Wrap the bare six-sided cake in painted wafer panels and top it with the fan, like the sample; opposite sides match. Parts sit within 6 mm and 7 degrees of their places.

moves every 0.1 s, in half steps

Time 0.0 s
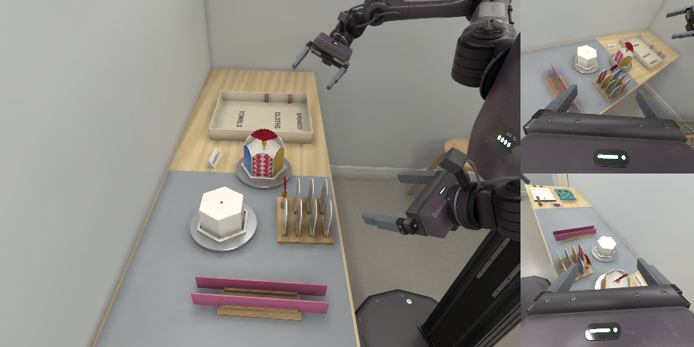C540 R540600478440547435420471553110e656553490 L559606361448554567570481569110e622605257

R503498499 L503498499
R503494499 L503494499
R503482499e499484502 L504484498e500486500
R504468498e499468502 L502468497e504468500
R504456498e499458502 L502456497e500456500
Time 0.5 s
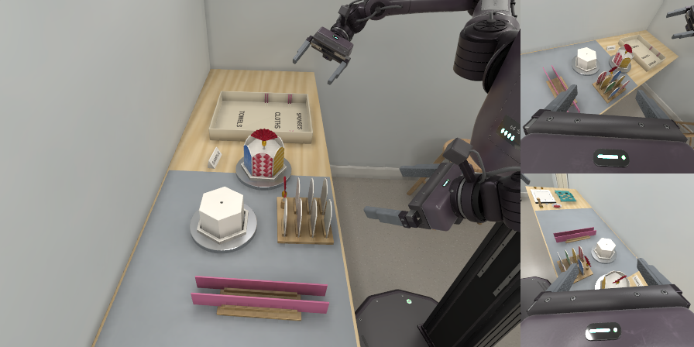C540 R540596478440547435420471553110e656549490 L559602361449554567570481569110e622601257

R504446498e500456500 L504448498e490454501
R503448499e500458500 L503450499e490456501
R501456498e497458501 L503456499e497460501
R501458498e497460501 L503460499e499460502
R504458498e499460502 L503458499e499460502
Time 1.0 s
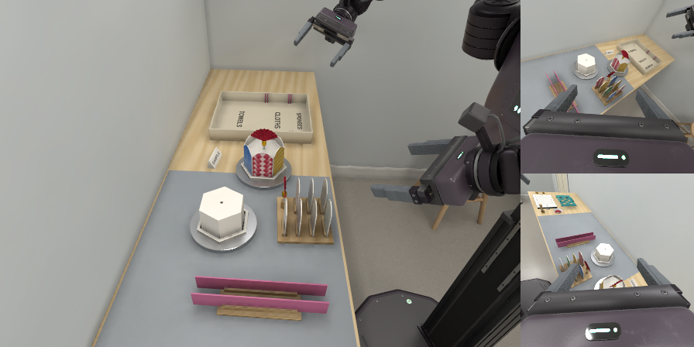C540 R540582478440548435420471553110e656537490 L559588361449554567570481569110e621589257

R504456498e500458500 L504456498e500458500
R504458498e497458501 L504458498e500460500
R504460498e497460501 L502462497e502462501
R503468499e496462502 L501470498e509466501
R503482499e496476502 L503482499e509478501
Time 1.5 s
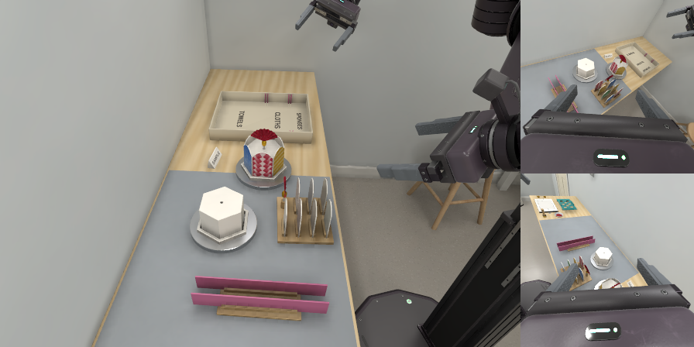C540 R540572478440548435420471553110e656526490 L559578361449554567570481569110e622578257

hold
L504500498
hold
hold
hold
B504496505
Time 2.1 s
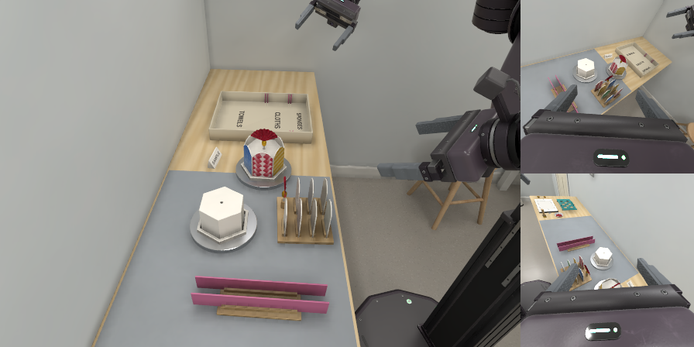C540 R540572478440548435420471553110e656525490 L559578361449554567570481569110e622577257

B512486517
B521476530
B525472534
B521477528
B511488515
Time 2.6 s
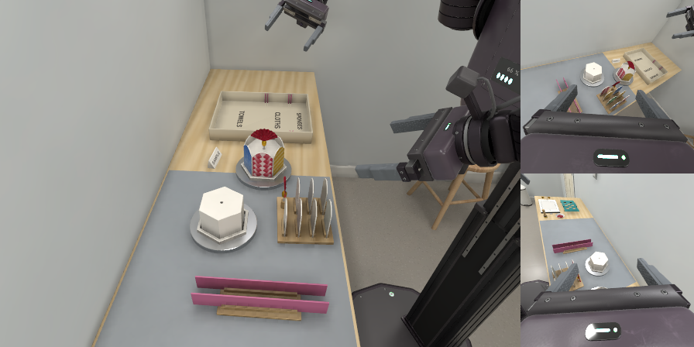C540 R516572476447548430415472545110e632525498 L547578361443554561562481576110e621577263

hold
R530482485
hold
hold
hold
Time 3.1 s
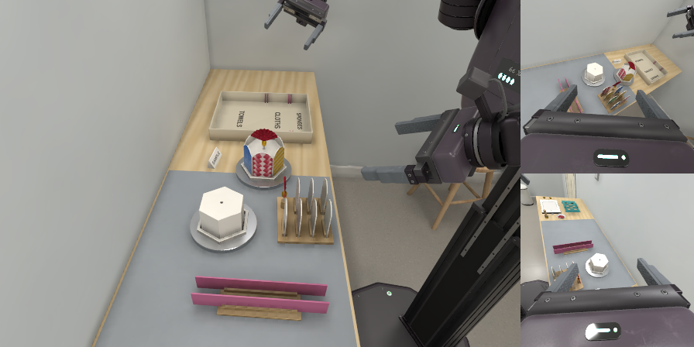C540 R519570473447547430415470544110e631525498 L551577359442553561562481576110e622577263

hold
hold
hold
hold
R509506493501500503460 L509498496
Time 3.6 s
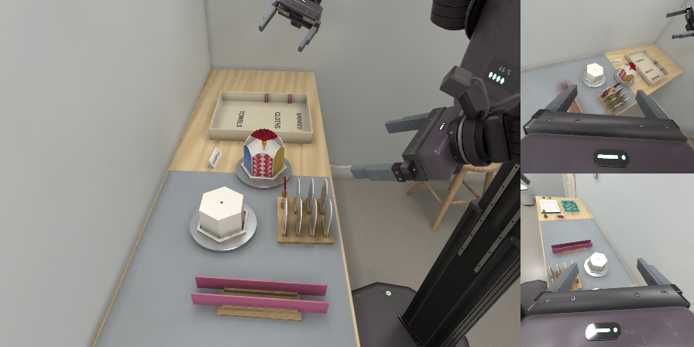C540 R516572475447548429415471544110e631525499 L548578361442554561562481576110e622577263

R501524494501500503460
R499546490500500504460
R503564483501502505460
R510576471505502508460
R519580460507500509460e502520501
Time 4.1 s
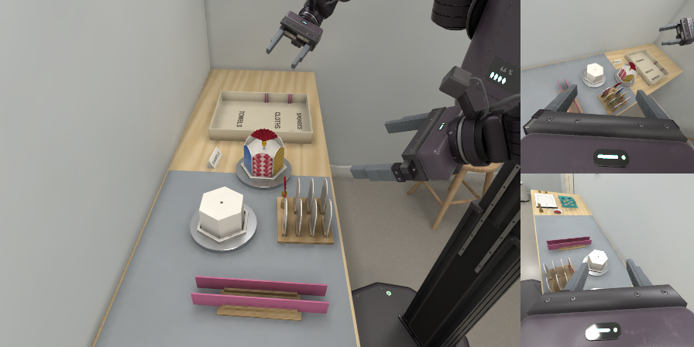C540 R517586470445546431417467544065e631528499 L548578361442554561562481576110e621577263

R525578450506500506460e502522501
R527576444508500502472e496512502
R530572438512498500500e495504504
R533566433513496498500e483488506
R536558428513496494500e470478508
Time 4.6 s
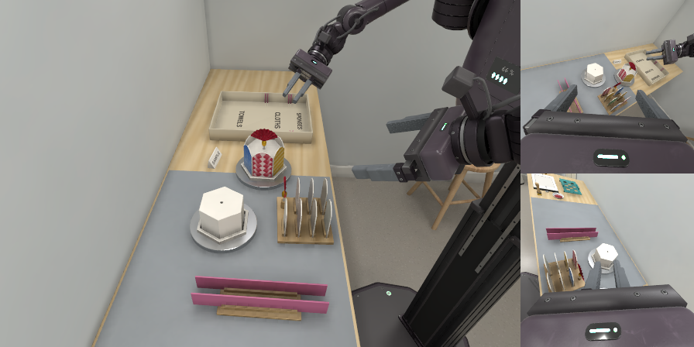C540 R524607454445551434417461539022e629530500 L548578361442554561562481576110e621577263

R540554424515496490500e472484509
R542550422516496489500e469496509 L504498498
R543548421517494487500e461504511
R544546422519492483500e450506514
R543544423520492482500e436514513
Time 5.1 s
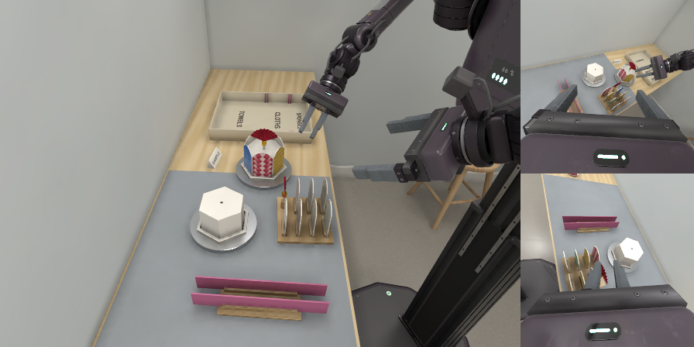C540 R535622433455567441411466529022e619529503 L548578360442554561562481576110e621577263

R541542427522490478500e420520513
R541540431522488476500
R539540439522488476500
R535538449522488476500
R533536457523488474500
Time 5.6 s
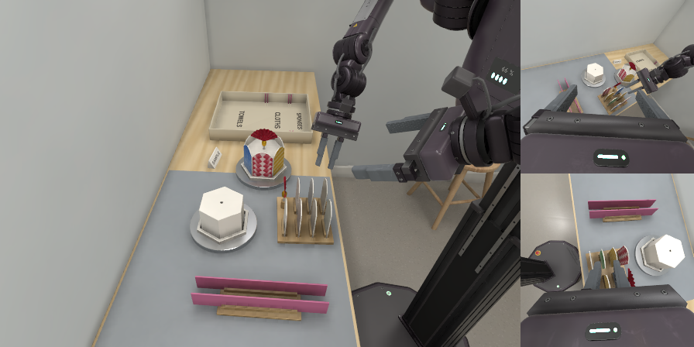C540 R545634415479585453402483513022e591535504 L548578361442554561562481576110e621577263

R529536464523488474500
R524536472519490479500
R519532476514492485500
R515524483508496491500
R510516492
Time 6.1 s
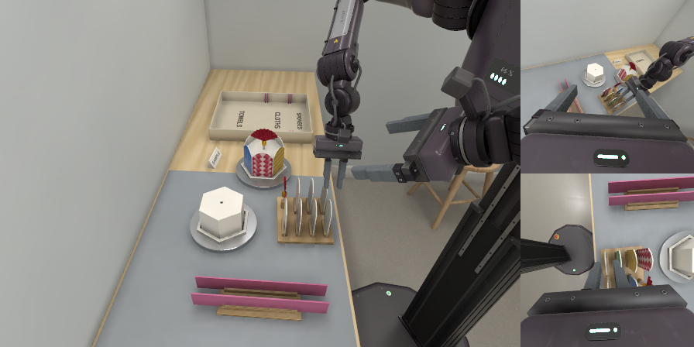C540 R550643407498594466400499504022e566542495 L548578360442554561562481576110e621577263

R507508497
hold
hold
hold
hold
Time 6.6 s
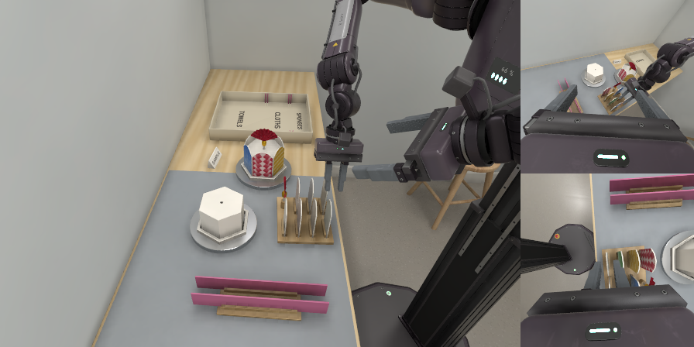C540 R551645407498594466400500504022e565542495 L548578360442554561562481576110e621577263

hold
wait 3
R504498500
hold
hold
hold
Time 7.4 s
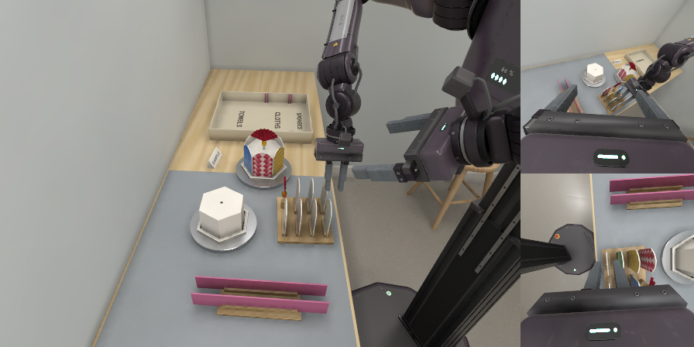C540 R551645407498594466400499504022e566542495 L548578360442554561562481576110e621577263

R503506499
R504516500503498499500
R507528504505498499500
R509536505507500500500
R507540504506500501500
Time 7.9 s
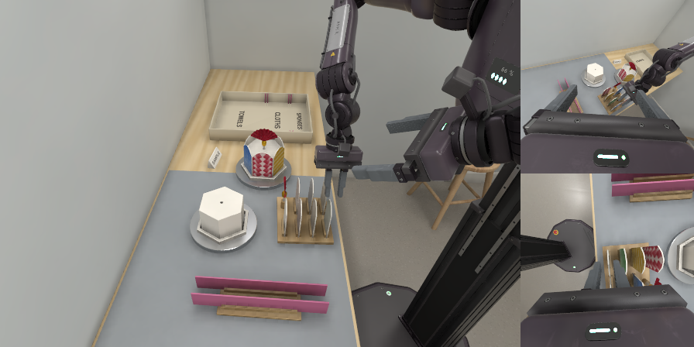C540 R552651408499595469400500503022e562544493 L548578360442554561562481576110e621577263

R505540503e476512478
R505542503502500501500
R502538501
R503530499
R503518499
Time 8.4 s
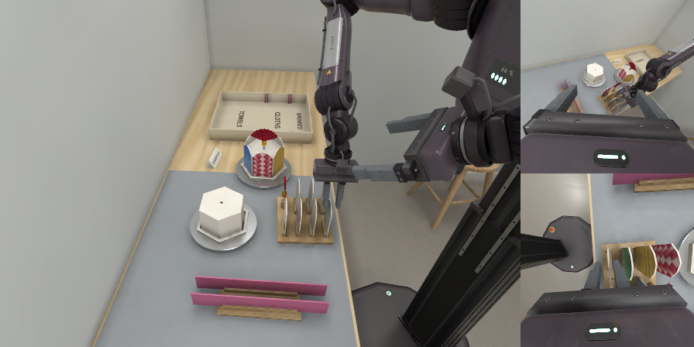C540 R552662408499596471400499503022e557548488 L548578360442554561562481576110e621577263

R503508499
hold
hold
R502498501500500500478
hold
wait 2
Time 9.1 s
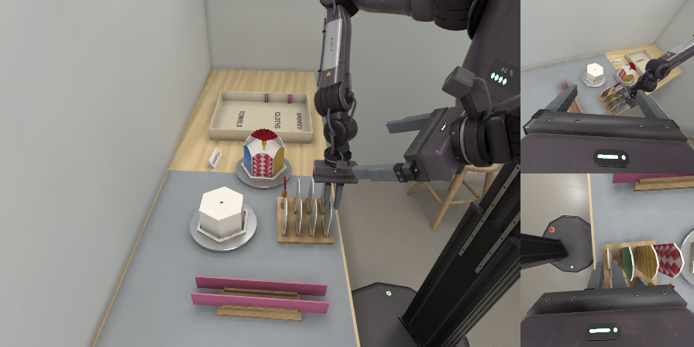C540 R552663408499596471400500503008e556549488 L548578360442554561562481576110e621577263

hold
hold
hold
hold
R505490499
R505478499
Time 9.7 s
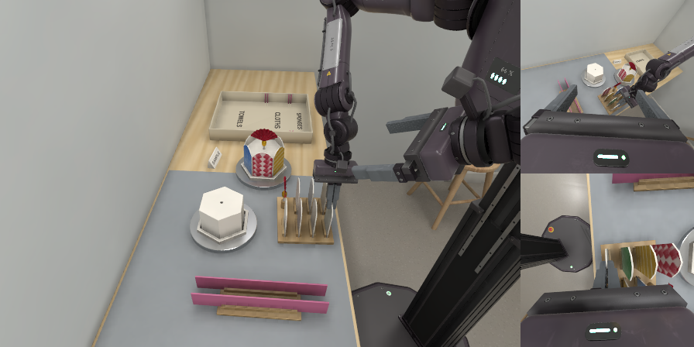C540 R552662408498596471400499503002e557548488 L548578360442554561562481576110e621577263

R504456498501504498500
R503434499501508498500
R500414500500516500500
R498402499500524500500
R486404496500530500500
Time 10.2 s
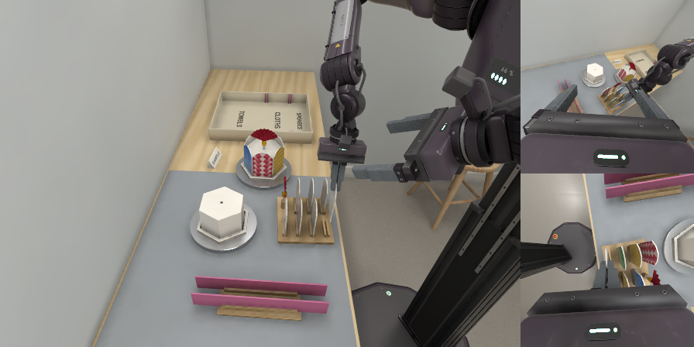C540 R552642408495596471401500515002e565542495 L548578361442554561562481576110e621577263

R467414492500532500500
R439438485500530500500
R416462480500530500500
R401482478500532500500e445494463
R397494478502532501500e438492459
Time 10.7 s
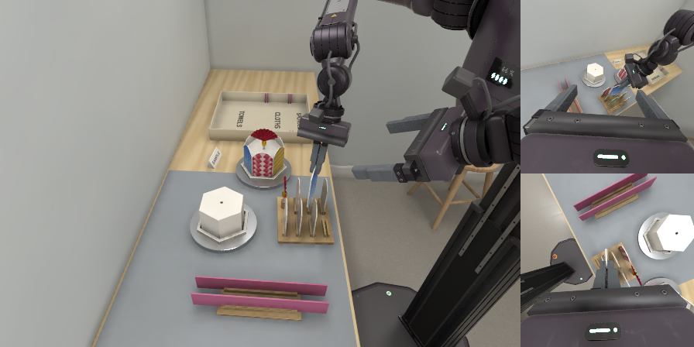C540 R536628405488596473409500541002e559539491 L548578360442554561562481576110e621577263

R399498477502530501500
R399498477499530502500
R400502480499532502500
R401508483499532502500
R405524483499530502500
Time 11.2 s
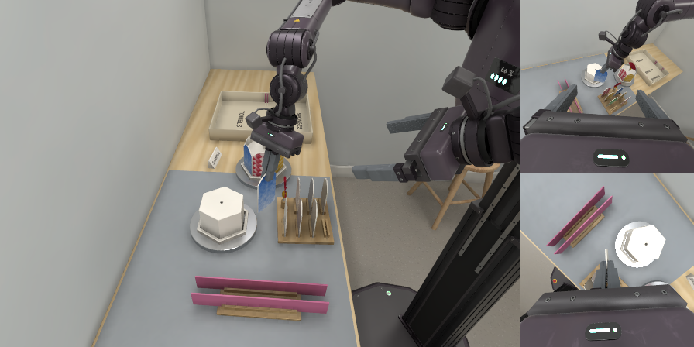C540 R504629399480596479428500569002e546539479 L548578360442554561562481576110e621577263

R412542487500530500500
R430562493502532501500e464524444
R449578500501530503500e473528451
R469582505501524503500
R485576510499520502500
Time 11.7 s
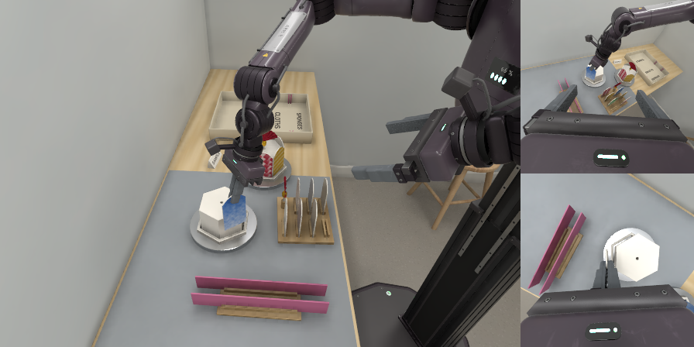C540 R486647397475596486449500586002e537546465 L548578360442554561562481576110e621577263

R497554510499512502500
R501528505
R503510502
hold
hold
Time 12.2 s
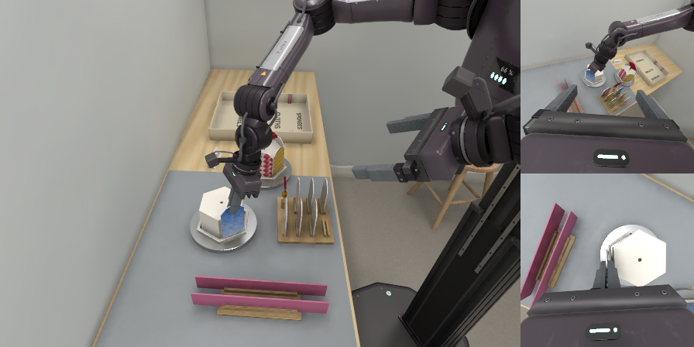C540 R485655398473595487454500589002e537550463 L548578360442554561562481576110e621577263

hold
R502498501
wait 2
R496502507
R492504514502502501500
R496504511
R499504506
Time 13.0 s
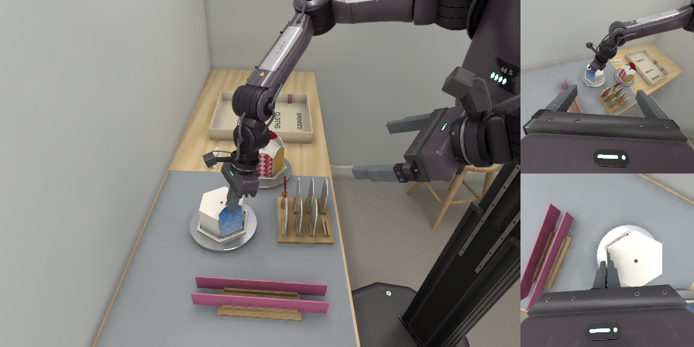C540 R483656400473596487455499589002e537551463 L548578360442554561562481576110e621577263

R501508503
R503512499
R503514499
R503516499
R503514499
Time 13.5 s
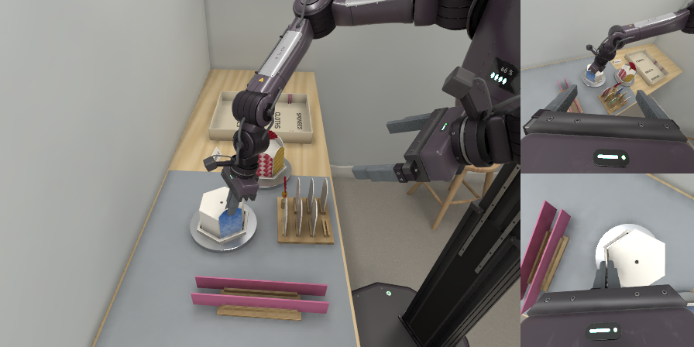C540 R483660401473596488455499589002e537553462 L548578360442554561562481576110e621577263

R503508499498500499500
hold
hold
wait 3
R502496497
hold
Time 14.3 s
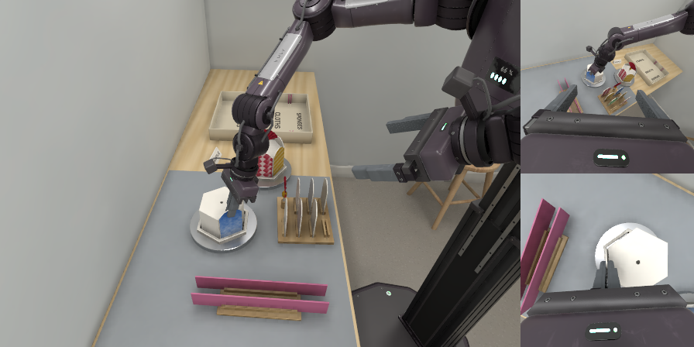C540 R483662401474596488455499589002e537553462 L548578360442554561562481576110e621577263

hold
hold
R504498498500498500520
hold
hold
hold
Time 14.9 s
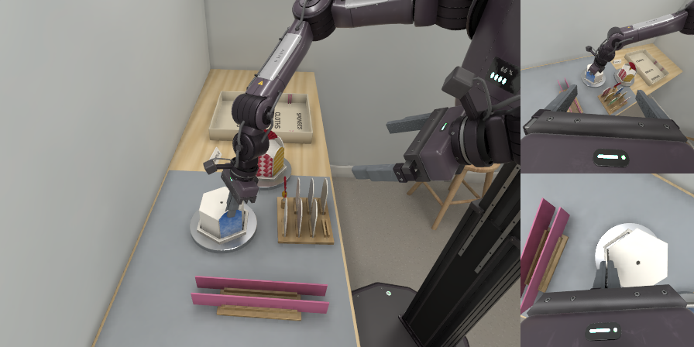C540 R483661401473596488454499589003e537553461 L548578360442554561562481576110e621577263

hold
hold
hold
hold
R502490501
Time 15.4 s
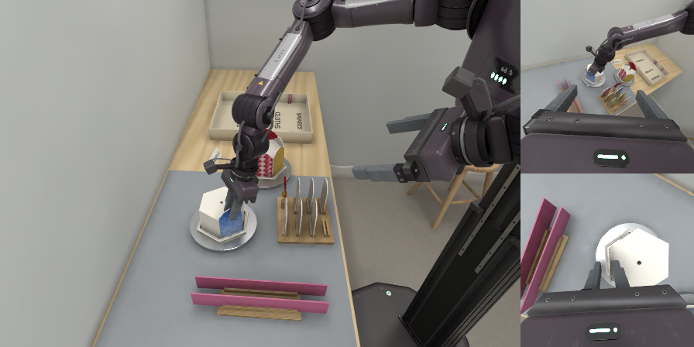C540 R483661400474596487454499589022e537553462 L548578360442554561562481576110e621577263

R502478501
R504466500500504500500
R511454504500510500500
R518454508500516500500
R527468514500526500500
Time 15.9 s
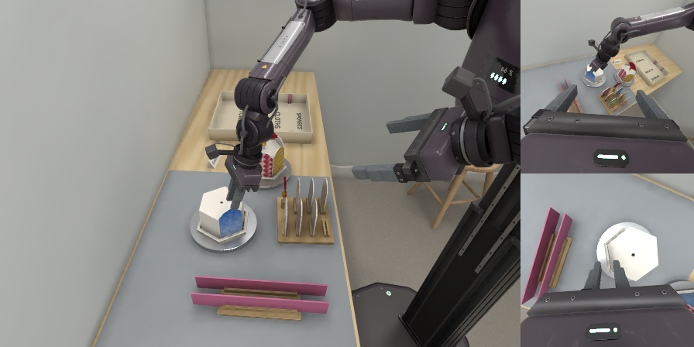C540 R486651402473596490463500593022e538549466 L548578360442554561562481576110e621577263

R535482516500532500500
R538490518500534500500
R541494517500536500500
R543496518500536500500e502500504
R540496519500536500500
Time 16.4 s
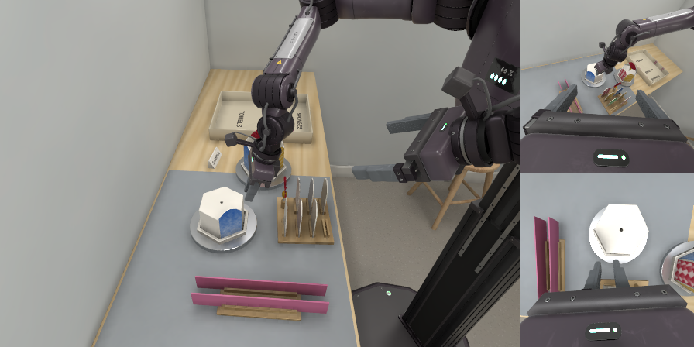C540 R496649407470596499496500600022e540549470 L548578360442554561562481576110e621577263

R540496519500536500500
R543496518500536500500
R543498518500536500500
R541498517500536500500
R541498517501536498500
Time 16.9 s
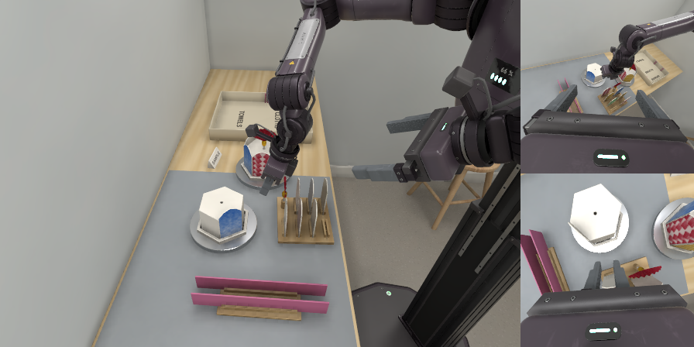C540 R507649412472596509531500595022e542551472 L548578360442554561562481576110e621577263

R543498518501536498500
R543498518502534501500
R543498518502534501500
R544498517500536500500e495500492
R544498517500536500500e490490489
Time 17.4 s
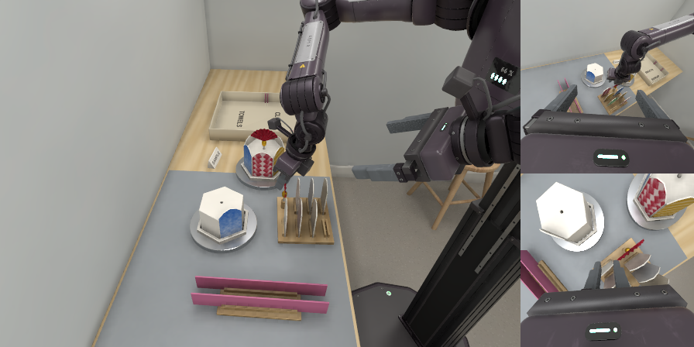C540 R519648417477595518561500579022e542552471 L548578360442554561562481576110e621577263

R543500518500536500500e488484488
R543500518500536500500e490486489
R543498518500536500500e493490489
R544500517500536500500e492490490
R544500517500536500500e492488490
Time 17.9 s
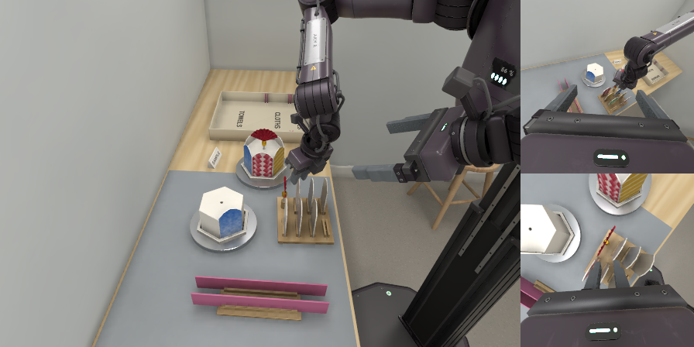C540 R530649422484596525584500554022e540548469 L548578360442554561562481576110e621577263

R544500517501536498500e492488490
R544500517501536498500e492488493
R544502517500536500500e494488494
R544502517500536500500e495486497
R544502517500536500500e498490496
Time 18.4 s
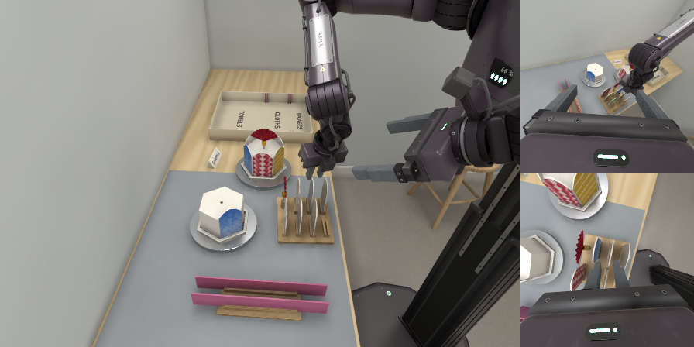C540 R542649427494596529598500521022e538545468 L548578360442554561562481576110e621577263

R545504515500536500500e499494502
R545508515500532500500e502502504
R542512516500526500500e507510509
R532512512500516500500e507512509
R521512508500508500500e502508504
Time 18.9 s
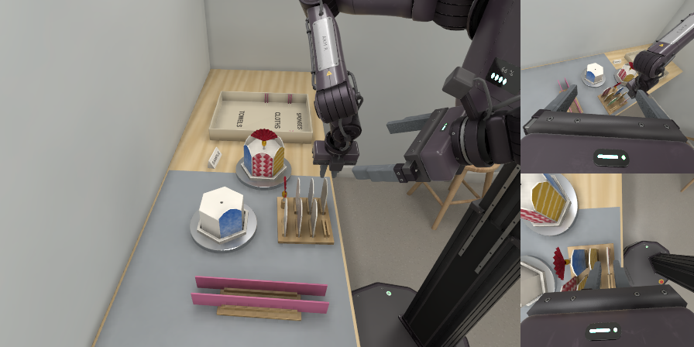C540 R552652430501596530600500497022e540546470 L548578360442554561562481576110e621577263

R511508504e498500499
Re500502500
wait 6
R502500501
hold
hold
hold
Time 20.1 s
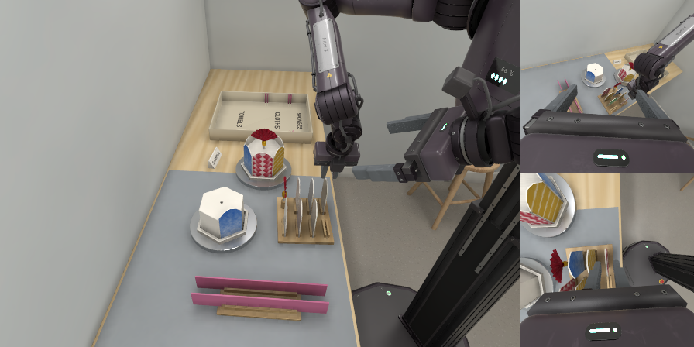C540 R553653431501596529600500497022e540546470 L548578360442554561562481576110e621577263

R502508501
R500520500
R501530498
R501536498
R500532500
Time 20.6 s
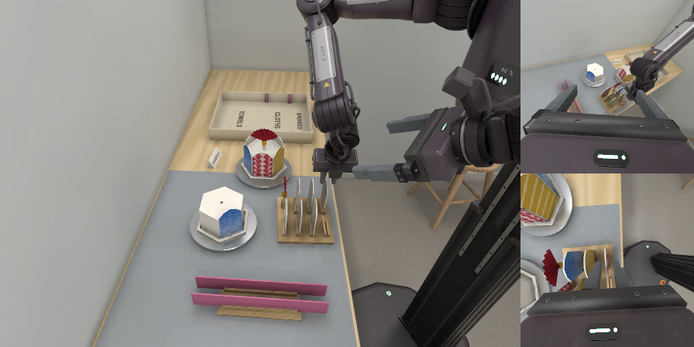C540 R553660431501595530600500497022e539550468 L548578360442554561562481576110e621577263

R500522500
R501510498
R503502499
hold
R502498501500498500478
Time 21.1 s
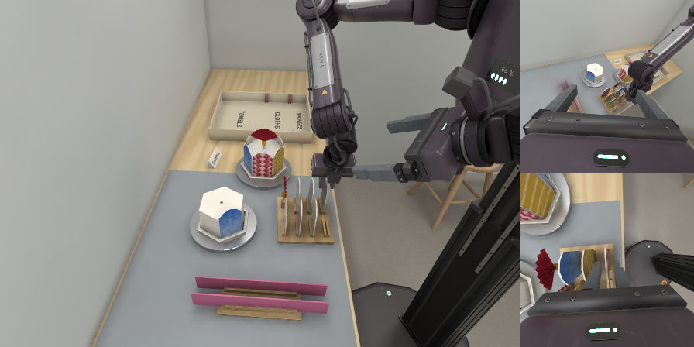C540 R552663431501596530600500497022e539551467 L548578360442554561562481576110e621577263

hold
hold
R503500499
hold
hold
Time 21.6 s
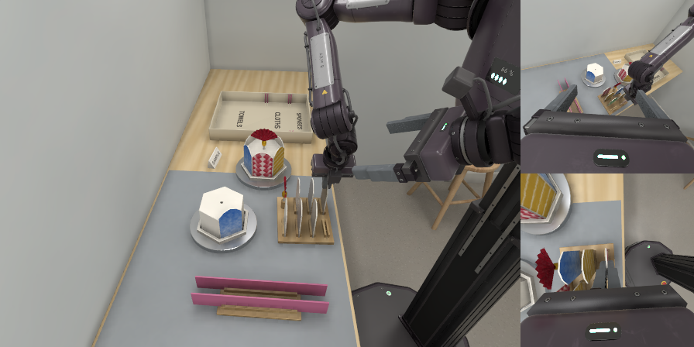C540 R552663431501596530600500498002e539551467 L548578360442554561562481576110e621577263

hold
hold
R503490499
R503478499
R503462499500496500500e499478506
R503448499500490500500e499470509
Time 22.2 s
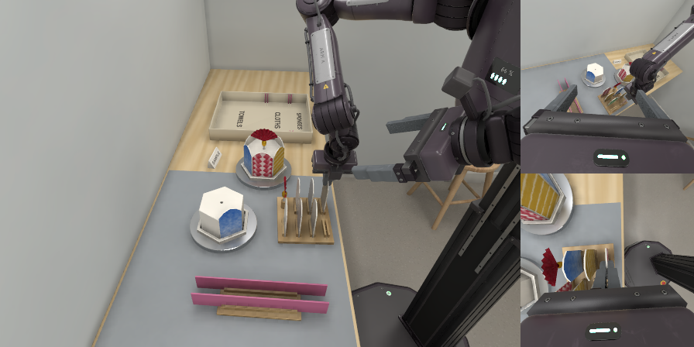C540 R552658431500596529600500499002e539549468 L548578360442554561562481576110e621577263

R502442501501480498500
R502442501501470498500
R501444498500466500500
R501444498500464500500
R500444500500462500500e501456503
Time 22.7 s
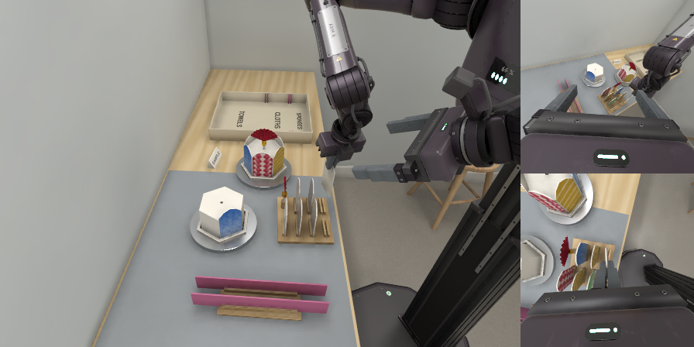C540 R552643430493596528596499527002e541541473 L548578360442554561562481576110e621577263

R496446500502462501500e497454501
R488448497502462501500e508466510 Le497500501
R480456495500464500500e511468513
R465466496500464500500e513466513
R455476494500462500500e516470516
